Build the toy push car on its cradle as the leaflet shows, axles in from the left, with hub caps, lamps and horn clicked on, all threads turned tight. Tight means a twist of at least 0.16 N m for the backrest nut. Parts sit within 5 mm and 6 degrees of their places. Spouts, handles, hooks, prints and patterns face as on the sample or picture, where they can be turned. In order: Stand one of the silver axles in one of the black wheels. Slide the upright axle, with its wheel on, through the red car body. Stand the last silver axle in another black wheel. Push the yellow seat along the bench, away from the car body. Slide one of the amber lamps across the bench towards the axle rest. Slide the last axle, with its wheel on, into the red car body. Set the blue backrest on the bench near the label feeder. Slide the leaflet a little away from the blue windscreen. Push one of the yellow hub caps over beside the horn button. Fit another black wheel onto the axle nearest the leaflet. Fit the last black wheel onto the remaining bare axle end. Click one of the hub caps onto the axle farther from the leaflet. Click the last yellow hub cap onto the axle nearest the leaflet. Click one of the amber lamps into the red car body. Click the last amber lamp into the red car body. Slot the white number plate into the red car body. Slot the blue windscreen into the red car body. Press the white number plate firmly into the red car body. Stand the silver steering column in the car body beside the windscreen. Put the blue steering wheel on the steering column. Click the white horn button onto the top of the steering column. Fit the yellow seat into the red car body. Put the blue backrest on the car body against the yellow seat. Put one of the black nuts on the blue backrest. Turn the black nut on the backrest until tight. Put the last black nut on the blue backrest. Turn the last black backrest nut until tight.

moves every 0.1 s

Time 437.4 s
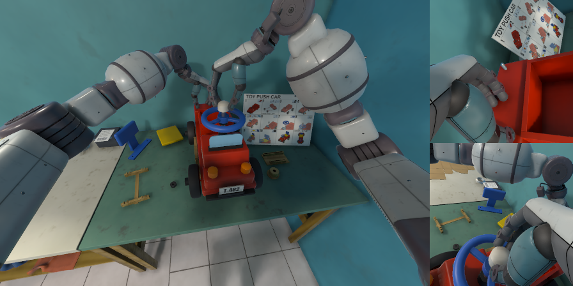C542 R512553358489598483419501559030t521532653i533582655m509582654e615579323 L491589428500600501422500438048t521476653i534408655m509408655e410554320 E491541

R501502499497500501500
R500501499498500501500
R500502500498500501500
R500503500
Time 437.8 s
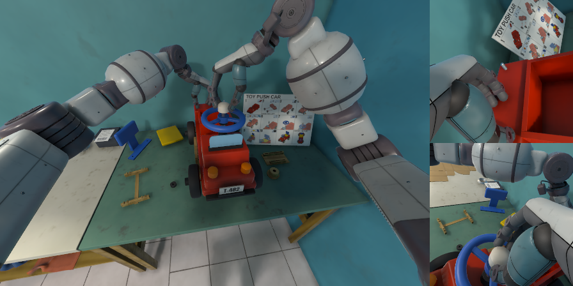C542 R512554357488597479419502559030t521532653i533582655m509582654e615581323 L491589428500600501422500438048t521476653i534408655m509408655e410554320 E491541

R500505500
R500505500
R500505500
R500505500
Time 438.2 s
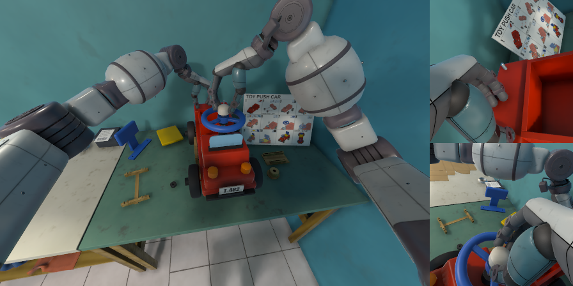C542 R512556357488597479419502559030t521532653i533582655m509582654e616582322 L491589428500600501422500438048t521476653i534408655m509408655e410554320 E491541

R500506500
R500505500
R500504500
hold
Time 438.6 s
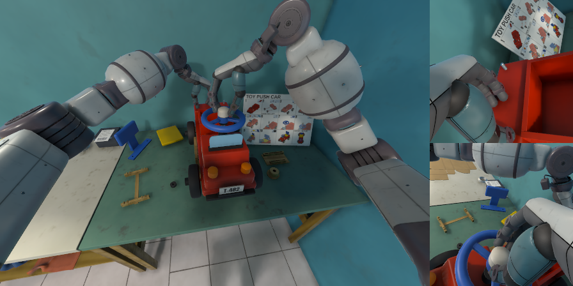C542 R512558357488597479419502559030t521532653i533582655m509582654e616583321 L491589428500600501422500438048t521476653i534408655m509408655e410554320 E491541

hold
Rt503525493i498485496m500489496
Rt502523493i498486496m500490496
R500501500 L500501500
R500503500 L500503500
R500506500 L500504500
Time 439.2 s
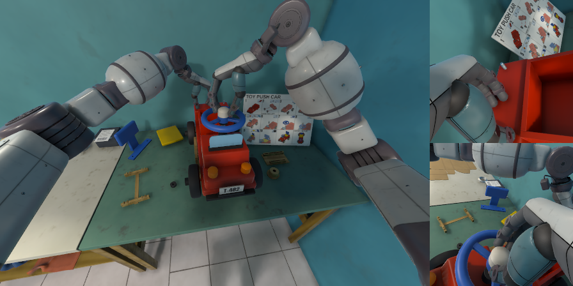C542 R512558357488597479419502559030t521532653i534582654m509582654e616583321 L491589428500600501422500438048t521476653i534408655m509408655e410555320 E491541

R501507500t503527492i498485495m499489496 L500504500
R501509500t503531491i498483495m499487496 L500506500
R500511501t504534489i498482495m499486495 L500508501
R500513501i498483495 L500510501i500500499
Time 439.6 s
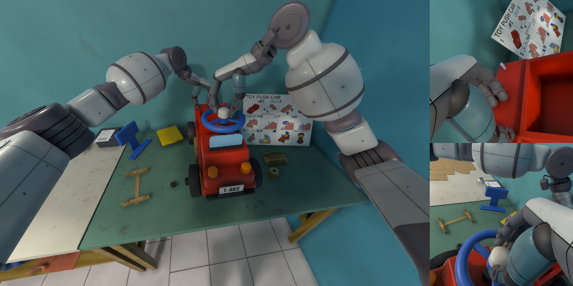C541 R512559358487597480419501559029t521532653i534581654m509582653e617584321 L491590429500600501422500438047t520475653i534408655m509408655e410555320 E491541

R500515501 L500511502t501500500
R500502503500500500500 L500502503t502501501
R500501503499500499500 L500502503
hold
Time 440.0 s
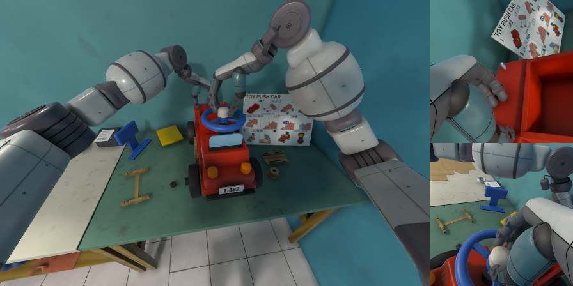C542 R512558358487597480419502559029t521532653i535581654m509582654e617584320 L491589428499600500422499438048t522477654i534408654m509408655e410555320 E491541

Lt501500500i500500501
R500502500500500500500
hold
R500501501
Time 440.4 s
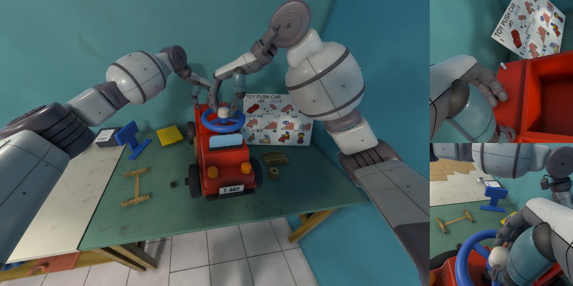C542 R512558358487597480419501559029t521532653i535581654m509582654e617584321 L491589428499600501422500438047t522476653i534408655m509408655e410555320 E491541

hold
hold
hold
R500500501 Li500500499
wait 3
Rt504532489i497484495 L500501500i500500501
Rt502516496i499492498m500493498 L500495500t499500500
